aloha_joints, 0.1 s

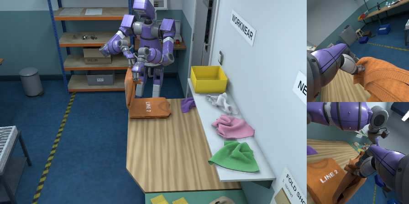R joints 58 30 -49 120 45 -68 23, 443 32 1138, 23 25 -94, 64 68 34, 1, tips 12 35 125, 22 49 125, 9 51 126, -13 46 121. L joints 67 18 -33 80 25 -82 24, 631 131 1138, 14 0 -99, -99 6 -14, 0, tips 25 -36 125, 21 -53 126, 4 -45 124, -13 -47 121. Torso joints 539. Base. Camera 2272 859 2141, -78 -28 -56, -34 94 1
[1.162, 0.309, -0.571, 1.394, 0.429, -1.435, 0.423, 0.00, 0.025, -0.036, 0.125, 0.021, -0.053, 0.126, 0.004, -0.045, 0.124, -0.013, -0.047, 0.121, 1.018, 0.529, -0.856, 2.101, 0.783, -1.180, 0.402, 0.01, 0.012, 0.035, 0.125, 0.022, 0.049, 0.125, 0.009, 0.051, 0.126, -0.013, 0.046, 0.121, 0.539, 0.000, 0.000, 0.000]

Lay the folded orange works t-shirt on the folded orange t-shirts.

[1.149, 0.342, -0.546, 1.389, 0.487, -1.401, 0.356, 0.00, 0.021, -0.078, 0.101, 0.018, -0.024, 0.111, 0.005, -0.036, 0.118, -0.013, -0.047, 0.121, 1.019, 0.450, -0.893, 2.098, 0.670, -1.234, 0.484, 0.00, 0.021, 0.078, 0.102, 0.018, 0.024, 0.112, 0.005, 0.038, 0.119, -0.012, 0.042, 0.119, 0.539, 0.000, 0.000, 0.000]
